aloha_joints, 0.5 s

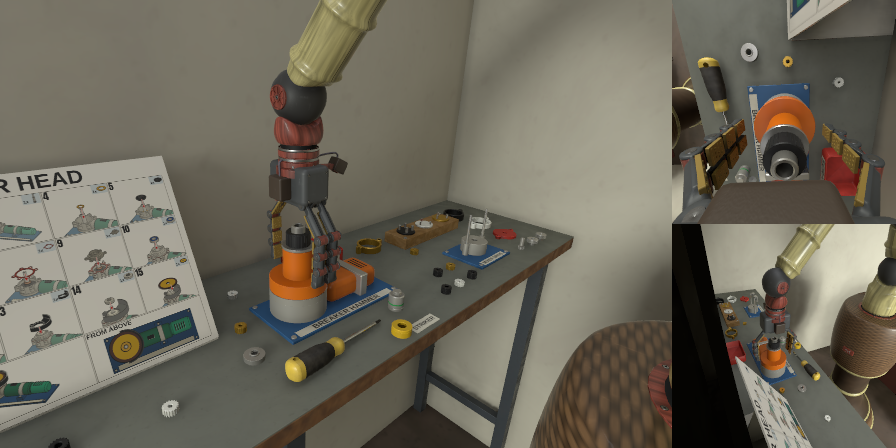R joints 11 19 34 87 0 40 -86, 595 -110 87, -1 0 -100, 96 -26 -1, 117. Torso joints 264. Camera 212 401 411, 49 -80 -36, -85 -53 3
[0.196, 0.327, 0.596, 1.525, 0.006, 0.696, -1.503, 0.89, 0.264]

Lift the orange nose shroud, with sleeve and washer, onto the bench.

[0.196, 0.345, 0.611, 1.522, 0.006, 0.657, -1.504, 0.64, 0.264]
